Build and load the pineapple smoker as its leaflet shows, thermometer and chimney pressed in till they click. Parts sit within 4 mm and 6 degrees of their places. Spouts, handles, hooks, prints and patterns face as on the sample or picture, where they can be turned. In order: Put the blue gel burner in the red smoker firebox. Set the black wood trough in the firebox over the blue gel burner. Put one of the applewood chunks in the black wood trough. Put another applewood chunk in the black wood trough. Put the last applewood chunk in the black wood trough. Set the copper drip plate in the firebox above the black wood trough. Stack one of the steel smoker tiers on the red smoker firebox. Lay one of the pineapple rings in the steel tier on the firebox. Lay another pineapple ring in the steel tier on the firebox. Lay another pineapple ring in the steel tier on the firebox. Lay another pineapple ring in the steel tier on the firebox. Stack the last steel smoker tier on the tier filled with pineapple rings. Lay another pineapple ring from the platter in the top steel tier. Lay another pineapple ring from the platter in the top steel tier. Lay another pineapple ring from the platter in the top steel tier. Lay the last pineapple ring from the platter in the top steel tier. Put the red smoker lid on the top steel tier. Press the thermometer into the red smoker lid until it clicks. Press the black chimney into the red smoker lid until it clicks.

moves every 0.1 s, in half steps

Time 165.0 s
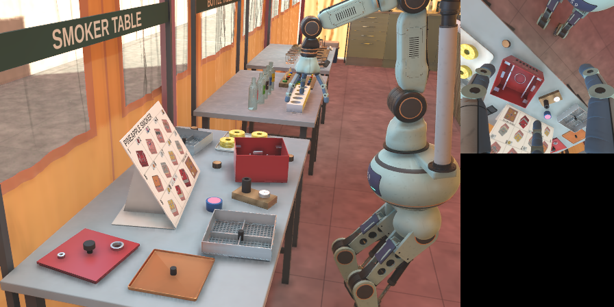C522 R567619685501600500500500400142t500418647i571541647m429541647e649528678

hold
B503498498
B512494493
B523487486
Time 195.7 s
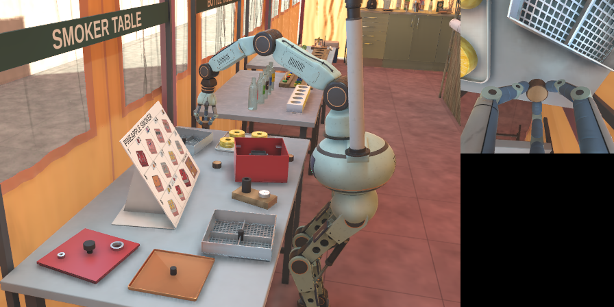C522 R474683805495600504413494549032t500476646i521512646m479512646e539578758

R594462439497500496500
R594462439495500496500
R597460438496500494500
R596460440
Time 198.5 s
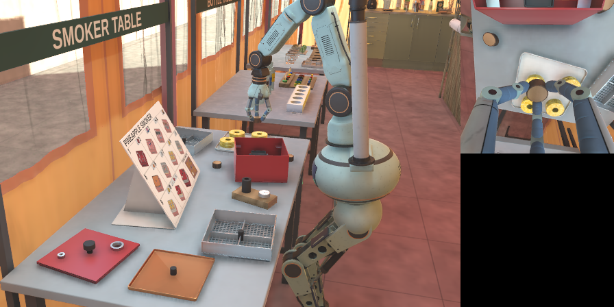C522 R529659747500600500413500549032t500476646i521512646m479512646e575534709

B495535499
B495537499
B495538500
B495539500
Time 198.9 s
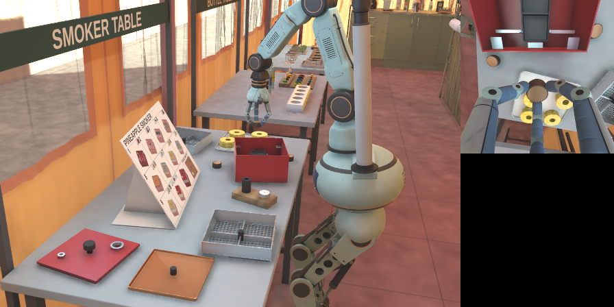C522 R527659730500600500413500549032t500476646i521512646m479512646e574534693

B495538500
B495538500
B495538500
B495537500
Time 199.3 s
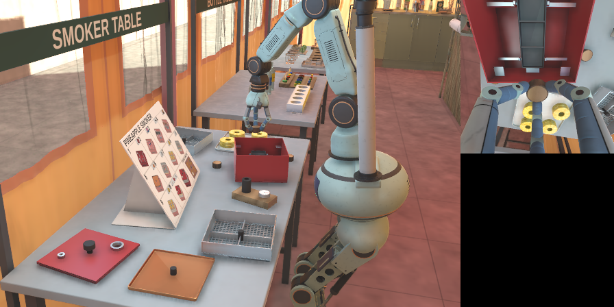C522 R525659714500600500413500549032t500476646i521512646m479512646e572534677

B495536500
B495534500
B496531499
B496528499
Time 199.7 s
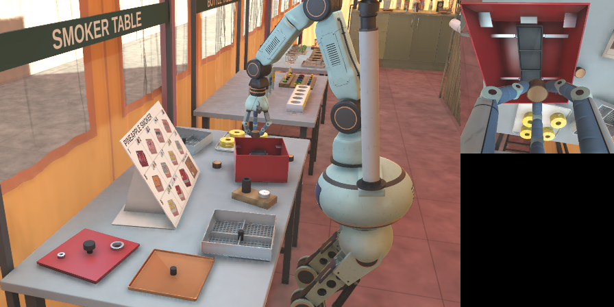C522 R524659699500600500413500549032t500476646i521512646m479512646e570534662

B497526500
B497524500
B497520500
B498516500
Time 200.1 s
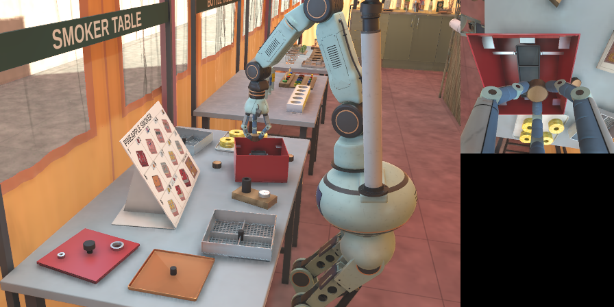C522 R523659689500600500413500549032t500476646i521512646m479512646e569534651

B498513500
B499509500
B499505500
hold
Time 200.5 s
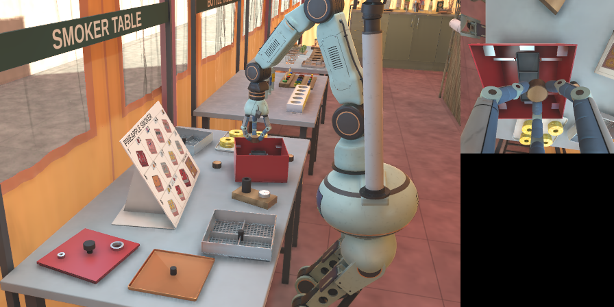C522 R522659686500600500413500549032t500476646i521512646m479512646e569534647

hold
hold
hold
hold
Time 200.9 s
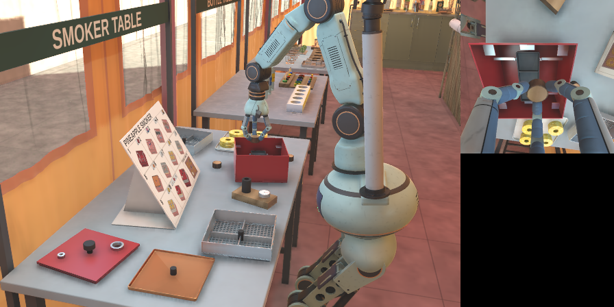C522 R522659686500600500413500549032t500476646i521512646m479512646e569534647

R513506486
R526512475
R530514470
R527512473
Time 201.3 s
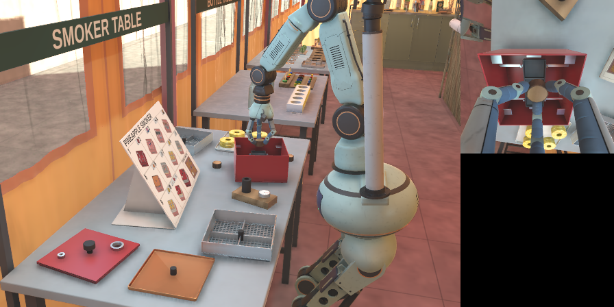C522 R527662681500600500413500549032t500476646i521512646m479512646e571533645

R518508482
R509504491
R504502497
hold
hold
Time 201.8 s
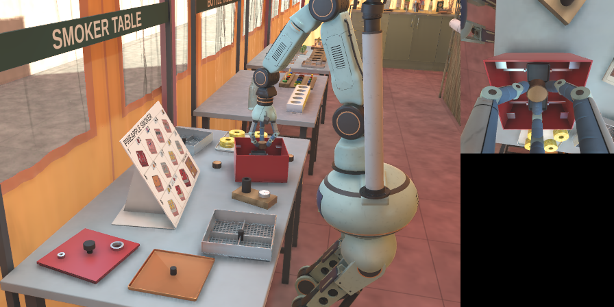C522 R529663680500600500413500549032t500476646i521512646m479512646e572533644

hold
hold
R498516499
R496534498
R496548498
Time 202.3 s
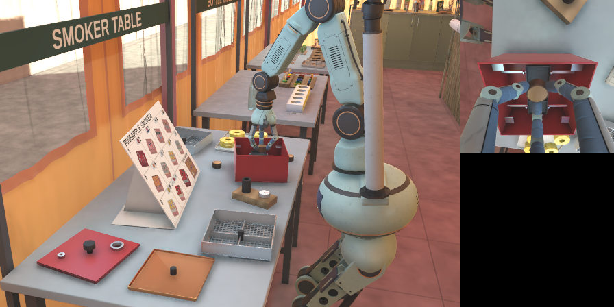C522 R529667679500600500413500550032t500476646i521512646m479512646e569534646

R498554499
R500550500
R500542500
R500534500
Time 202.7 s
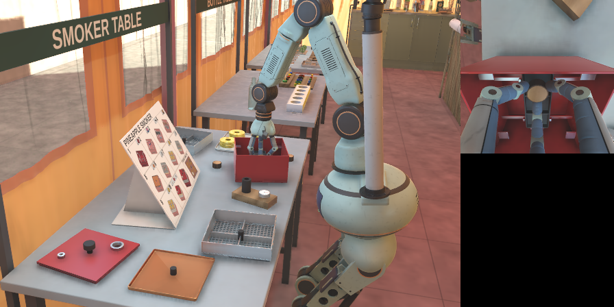C522 R529678679500600500413500549032t500476646i521512646m479512646e561538651

R500526500
R500516500
R500506500i489495496m511493496
hold
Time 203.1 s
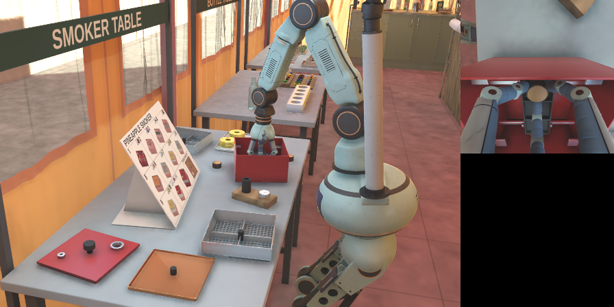C522 R529681679500600500413500549032t500476646i521512646m479512647e559540654

hold
R500502500t500504499i495497498m506497498
Rt500499500i500499500m501500500
R500500500t500498500i502501500m498501500
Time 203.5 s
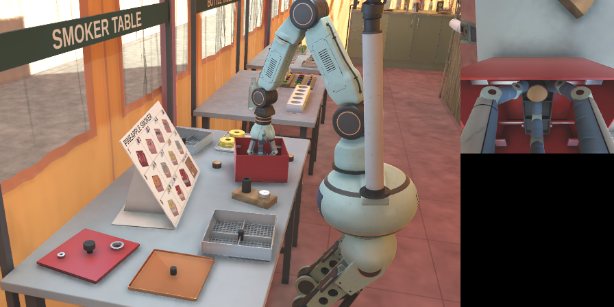C522 R529681679500600500413500549034t500475647i522512647m478512647e559540654

R500498500t500496500i503502500m496502500
R500492500t500494500i505504500m494504500
R500482500i505503500
R500464500i503502500
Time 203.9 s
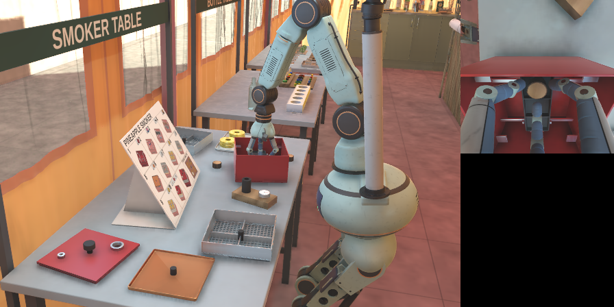C522 R529678679500600500413500549046t500469647i527516647m473515647e560539652

R499446502m499501500
R491428505500504500500
R479422512500510500500
R452446530500524500500
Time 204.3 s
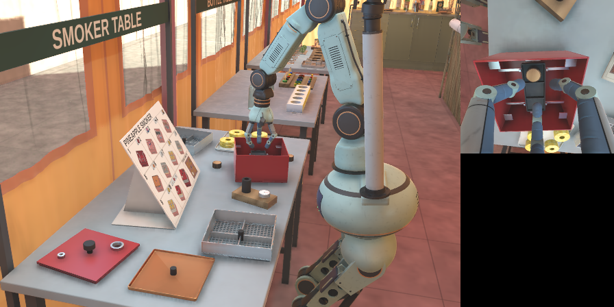C522 R525663681500600500416499554047t500468647i527516647m472516647e569534646

R426480546498536499500
R413498555498544499500
R410502556500548500500
R413500555502550501500
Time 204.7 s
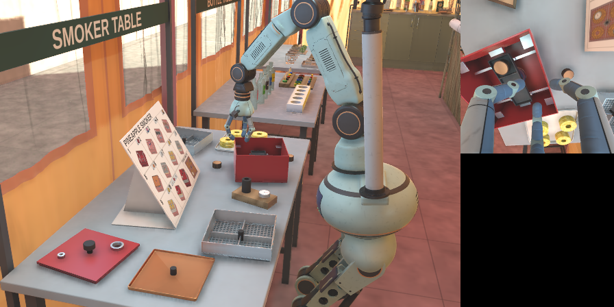C522 R507662693501600500439501579047t500468647i527516647m472516647e559540653

R416500553501548503500
R425506548501540503500
R435510542502530501500
R448512533502518501500
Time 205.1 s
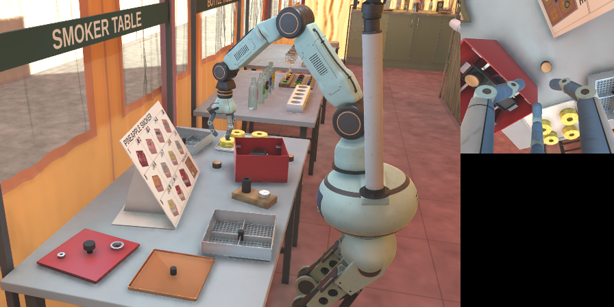C522 R491663703501600500462500593047t500468647i527516647m472516647e549548660

R462510524499510502500
R480506513
R493502505
R500500500502500501500
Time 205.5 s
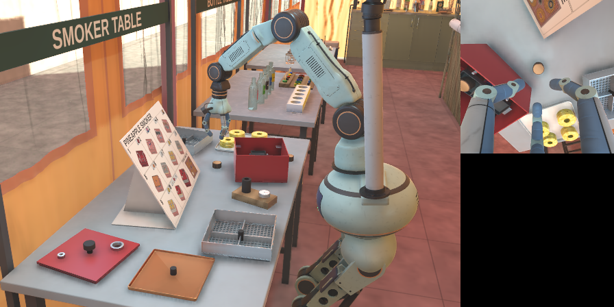C522 R487664705500600500465500594047t500468647i527516647m472516647e545552663

hold
R500500500
hold
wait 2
R496520500
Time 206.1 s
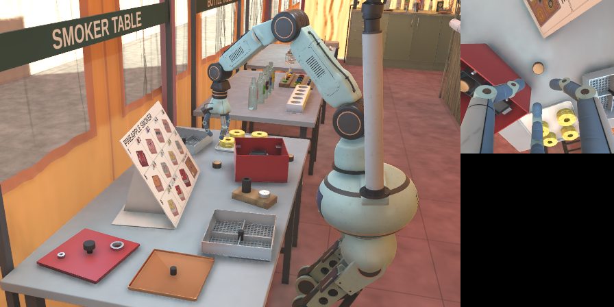C522 R487664705500600500465500594047t500468647i527516647m472516647e545552663

R489540499
R491558500
R496566500
R501572498
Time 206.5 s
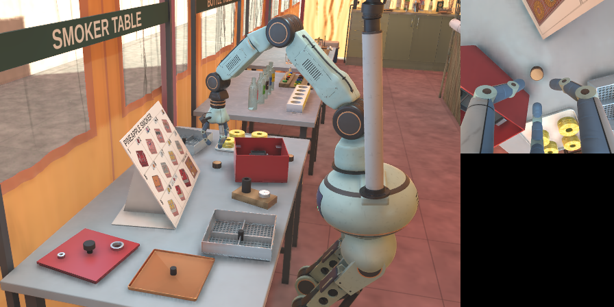C522 R486675705500600500465500594047t500468647i527516647m472516647e540558666

R501570498
R500564500
R500556500
R500544500
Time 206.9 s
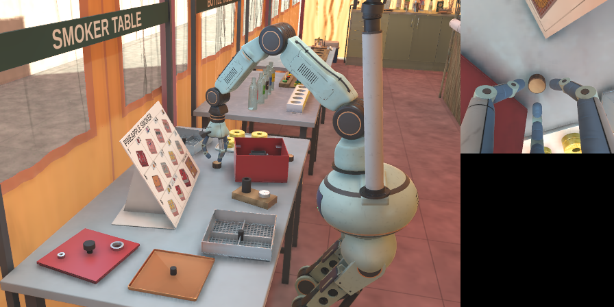C522 R486689705500600500465500594047t500468647i527516647m472516647e536565669

R500534500
R500520500
R500510500
hold
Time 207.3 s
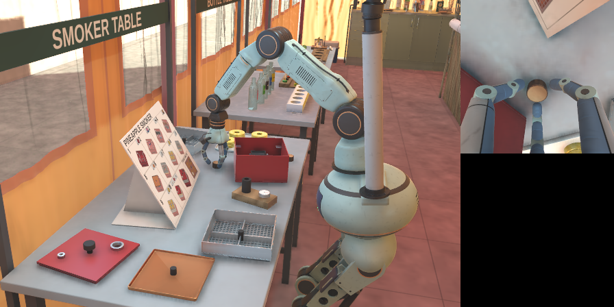C522 R486694705500600500465500594047t500468647i527516647m472516647e534568670

hold
hold
Rt500505500i495497500m505497500
hold
Rt500505500m505497500
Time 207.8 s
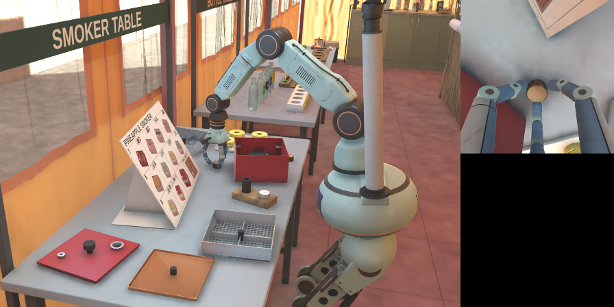C522 R486694705500600500465500594039t500473647i523514647m476514647e534568670

Rt500505500i495497500m505497500
Rt500505500i495497500m505497500
Rt500500499i498499500m501500500
Rt500503499i496497498m505497498
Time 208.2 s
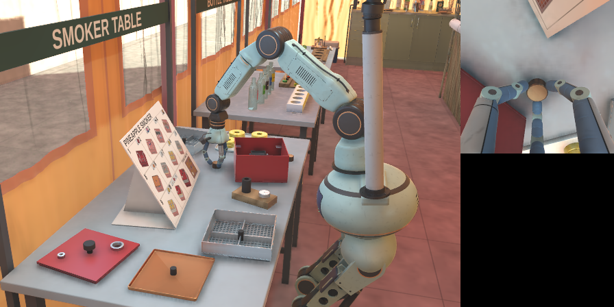C522 R486694705500600500465500594035t500474647i522513647m478513648e534568670

Rt500507497i491495495m509495495
Rt500510496i489494494m512493494
Rt500509497i489494495
R500498500
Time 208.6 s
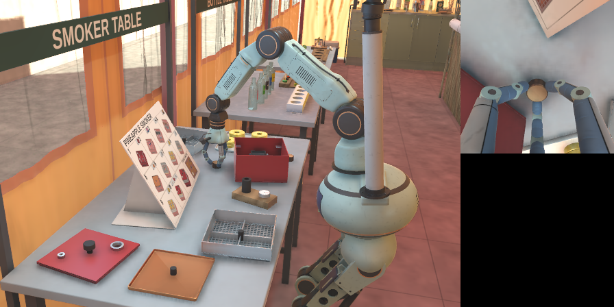C522 R486694705500600500465500594032t500476646i521512646m479512646e534568670

R500492500
R500480500
R500466500
R500454500
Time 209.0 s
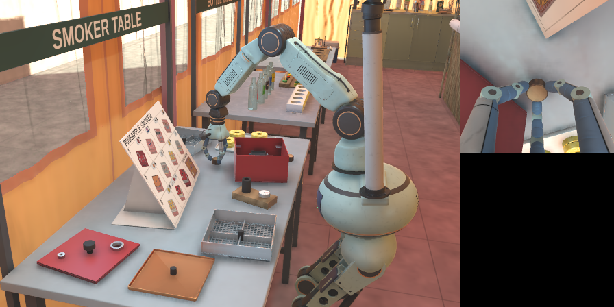C522 R486689705500600500465500594032t500476646i521512646m479512646e535565669

R500446500
R502434501
R502414501
R512406499500504500500
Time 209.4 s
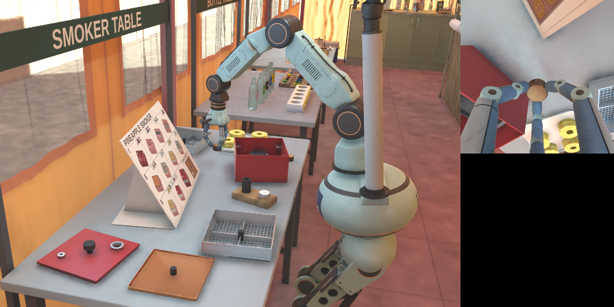C522 R486673705500600500466499594032t500476646i521512646m479512646e541557666

R530408499500512500500
R555430500498520499500
R582460500498524499500
R598486499498524499500
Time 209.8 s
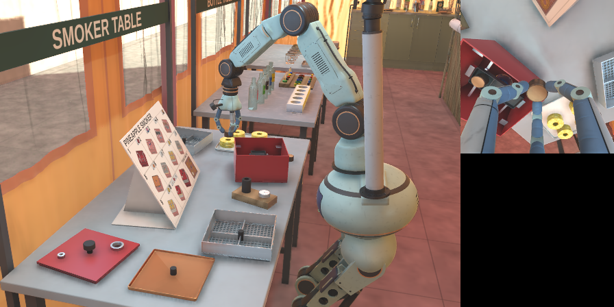C522 R500660705499600500480500598032t500476646i521512646m479512646e552546661

R603496499500524500500
R600502500500524500500
R591508500499520497500
R576510499499514497500
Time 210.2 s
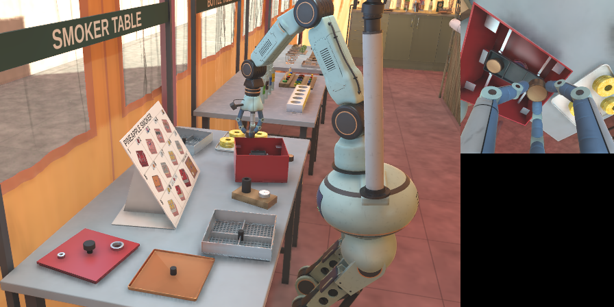C522 R521661705499600500496500600032t500476646i521512646m479512646e563540657

R563512499501510498500
R542510500500506500500
R522506500
hold
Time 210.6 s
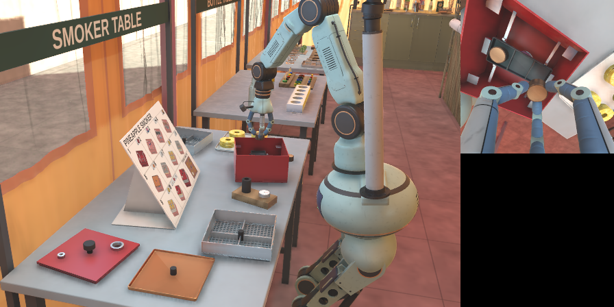C522 R529663705499600500499500600032t500476646i521512646m479512646e566538657

hold
R500500500
hold
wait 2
R500516500501500498500
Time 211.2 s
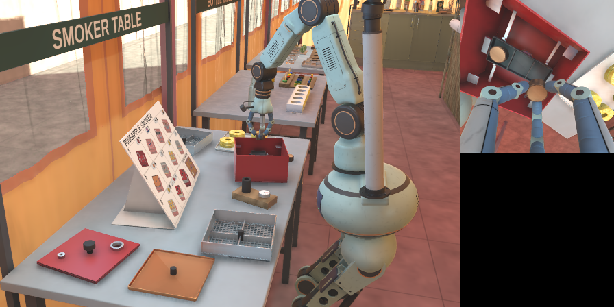C522 R529663705499600500499500600032t500476646i521512646m479512646e566538657

R499534502
R499548502
R499552502
R500550500
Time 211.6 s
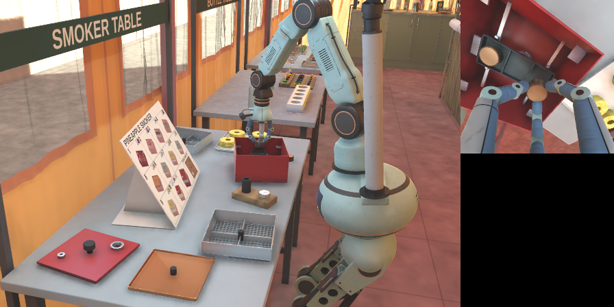C522 R529672705500600500499500600032t500476646i521512646m479512646e562541662

R500544500
R500534500
R500524500
R500514500
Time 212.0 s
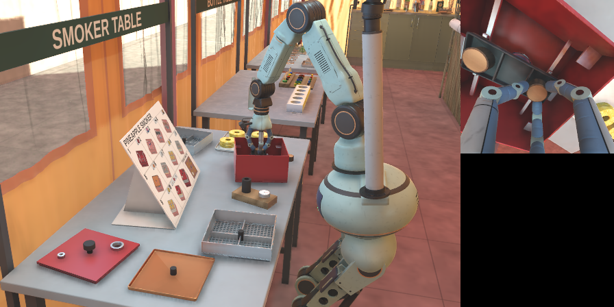C522 R529680705500600500499500600032t500476646i521512646m479512646e558545666

R500506500t500509496i490495496m510493495
hold
hold
R500502500t500504499i495497498m506496498
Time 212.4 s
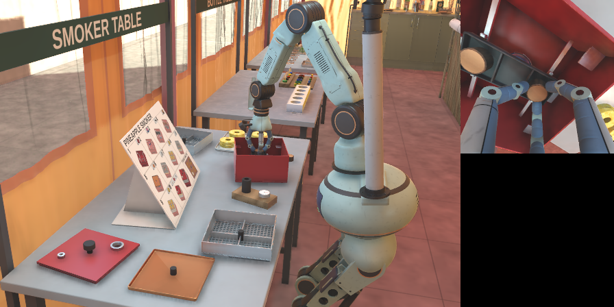C522 R529681705500600500499500600032t500476646i520512646m479512646e558546666

Rt500500501i500499500m501500500
R500500500t500498500i502501500m498501500
R500498500t500496500i504502500m497502500
R500492500t500493500i506503500m494503500
R500482500m495503500
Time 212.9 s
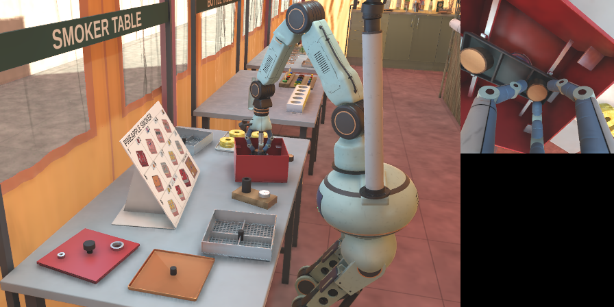C522 R529680705500600500499500600041t500471647i524514646m475514647e558545666

R500462500t500497500
R502442501m499501500
R514424507500506500500
R531422518501512498500
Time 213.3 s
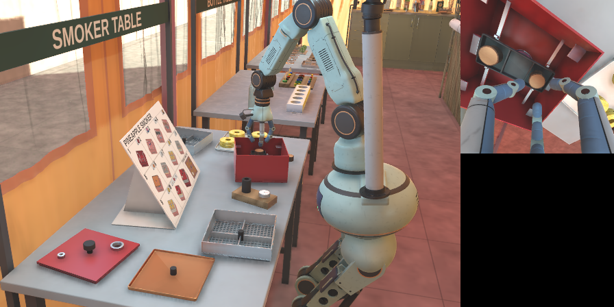C522 R530668706500600500501500600048t500468647i528516646m472516647e564540660

R558450537501524498500
R581482553500538500500
R593500561500544500500
R592502558500544500500
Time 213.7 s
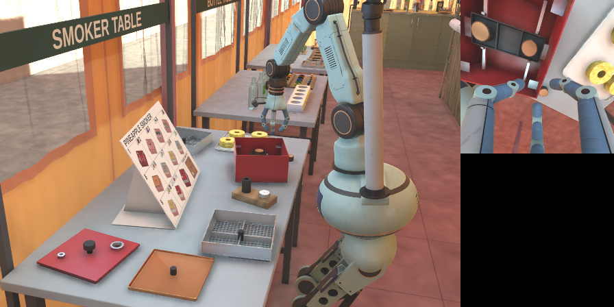C522 R546662716500600500525500597048t500468647i528516646m472516647e571537660

R584506552500538500500
R573508547501532498500
R558512537501522498500
R542512527501510498500
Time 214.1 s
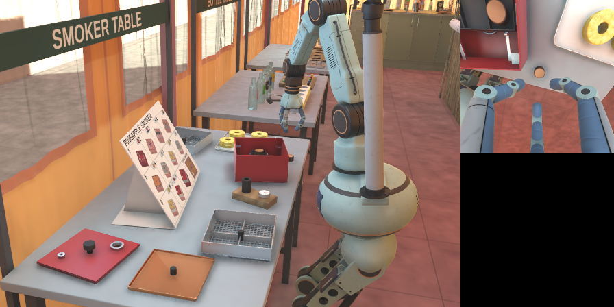C522 R561663726500600500548500588048t500468647i528516646m472516647e576538667

R524506514501504498500
R507502504
hold
hold
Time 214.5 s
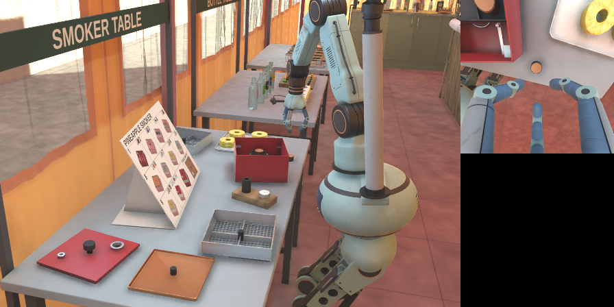C522 R564664728500600500549500587048t500468647i528516646m472516647e576539668

R500500500
hold
hold
R494518499500496500500
R488540497500492500500
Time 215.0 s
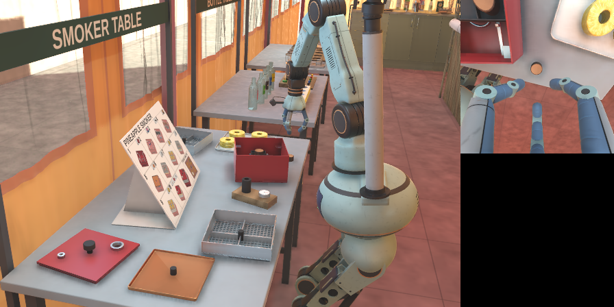C522 R564667728500600500548500588048t500468647i528516646m472516647e576539669

R490558497500490500500
R496568498500486500500
R500572500500484500500
R500570500500484500500
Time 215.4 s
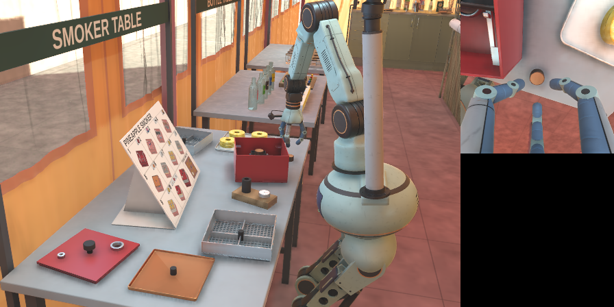C522 R563681727501600500538500592048t500468647i528516646m472516647e572546678

R500564500500488500500
R500556500502492501500
R499544502
R500534500
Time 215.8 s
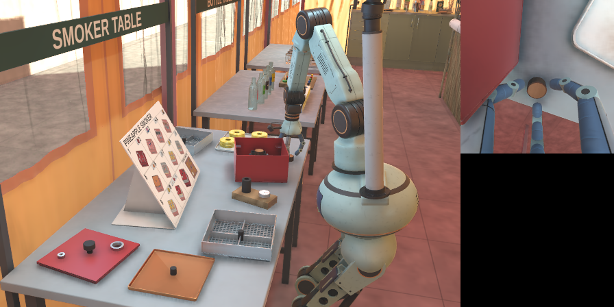C522 R563693727500600500534500594048t500468647i528516646m472516647e569552686

R500520500
R500508500
hold
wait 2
Rt500505500i496498500m504498500
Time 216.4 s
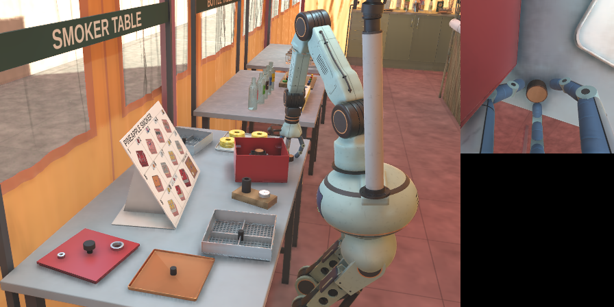C522 R563695727500600501534499594048t500468647i528516646m472516647e568554688

hold
Rt500505500i496498500m504497500
Rt500505500i496498500m504497500
Rt500505500i496498500m504497500
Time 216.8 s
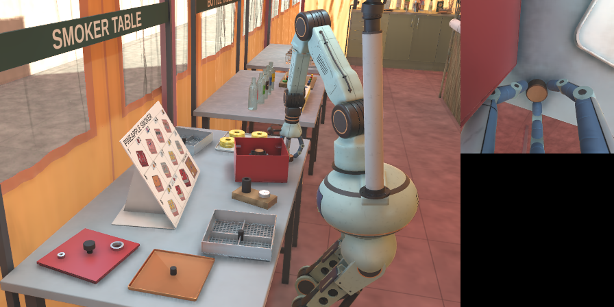C522 R563695727500600501534499594037t500474647i523513646m477513647e568554688

Rt500505500i496498500m505498500
Rt500501499i498499499m502499499
Rt500504498i494496497m506497497
Rt500508496i490494495m510494495
